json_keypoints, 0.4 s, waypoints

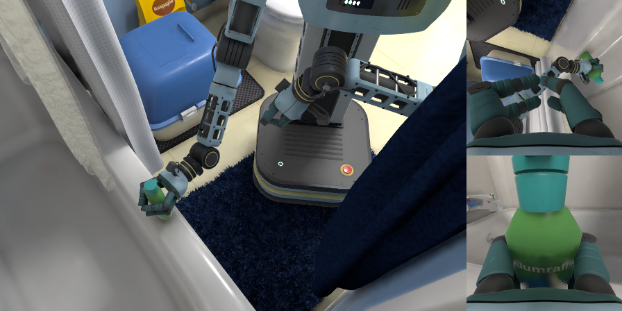R 464 -498 107, 79 -61 -1, -61 -79 0, 2, tips 19 -11 127, 19 7 125, -19 8 126, -19 -11 126. L 268 -188 284, -8 -43 -90, 91 -40 11, 0, tips 2 0 133, 19 -13 105, -19 -12 106, -19 12 106. Camera 792 -220 1007, -49 -6 -87, -11 99 0
{"right": {"points": [369.0, -424.7, 108.0, 470.9, -489.1, 106.6, 457.7, -506.3, 106.5], "thumb": [18.6, -10.7, 126.5], "index": [18.6, 7.1, 125.3], "middle": [-18.6, 8.4, 125.6], "ring": [-18.6, -10.6, 126.1]}, "left": {"points": [276.8, -136.8, 391.9, 276.7, -192.0, 284.9, 258.5, -184.1, 282.7], "thumb": [1.6, 0.4, 133.0], "index": [18.6, -13.1, 105.4], "middle": [-18.6, -12.3, 105.8], "ring": [-18.6, 12.3, 105.8]}}

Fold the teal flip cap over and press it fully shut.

{"right": {"points": [369.4, -424.9, 107.8, 472.2, -488.0, 106.5, 457.0, -507.8, 106.4], "thumb": [18.6, -12.9, 126.5], "index": [18.6, 9.4, 125.2], "middle": [-18.6, 10.7, 125.7], "ring": [-18.6, -13.0, 126.1]}, "left": {"points": [276.9, -136.8, 391.8, 276.8, -192.0, 284.8, 258.6, -184.1, 282.6], "thumb": [1.7, 0.2, 132.9], "index": [18.6, -13.0, 105.8], "middle": [-18.6, -12.8, 106.1], "ring": [-18.6, 12.8, 106.1]}}
